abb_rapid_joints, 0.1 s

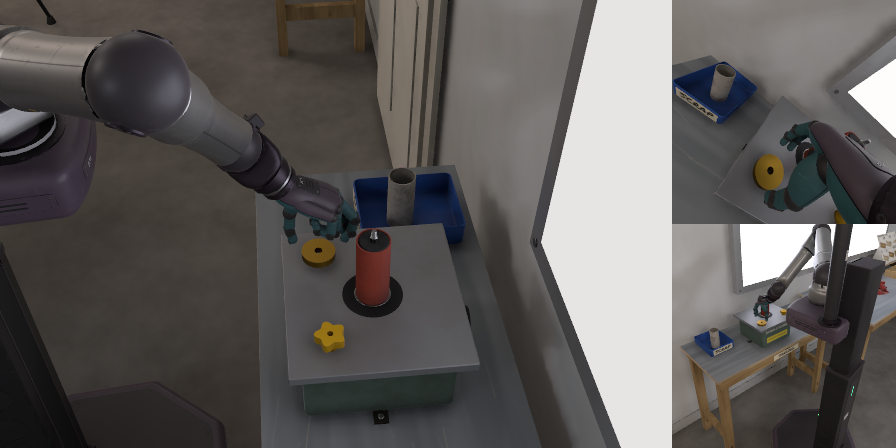R joints 52 71 45 124 26 -44 -67, 472 -32 199, 0 0 -100, 100 -7 0, 68, tips 15 6 125, 24 89 125, 7 88 125, -10 40 66, -21 39 59. Torso joints 874. Camera 338 -938 1098, 13 71 -69, 98 -19 -1
MoveAbsJ [51.6,71.0,45.2,123.7,26.5,-44.4,-66.7], vmax, fine, tool0;
g_MoveTo 68.0;
Set_thumb [14.9,5.5,124.6];
Set_index [24.1,88.6,125.4];
Set_middle [6.6,88.4,125.4];
Set_ring [-9.6,40.1,65.9];
Set_little [-20.9,39.4,59.4];
Set_torso [873.9];

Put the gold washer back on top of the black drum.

MoveAbsJ [51.5,71.8,44.9,123.3,25.8,-44.7,-66.6], vmax, fine, tool0;
g_MoveTo 68.1;
Set_thumb [15.1,5.7,124.6];
Set_index [24.0,88.8,125.4];
Set_middle [6.6,88.6,125.4];
Set_ring [-9.6,40.0,65.9];
Set_little [-20.7,39.3,59.4];
